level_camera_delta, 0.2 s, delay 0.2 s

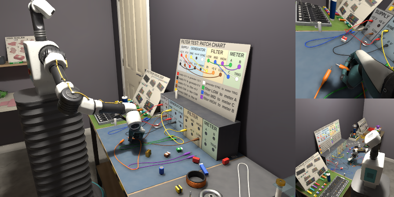R -114 635 1151, -29 95 12, 40 1 92, 0, tips 18 36 105, 19 56 107, 6 44 64, -10 41 58, -22 41 52. Base. Camera 637, -1 32 95, 100 3 0

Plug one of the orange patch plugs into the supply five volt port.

R472460517488510513501t501508496i502492496m500501498r500501499l500501498 B500500500
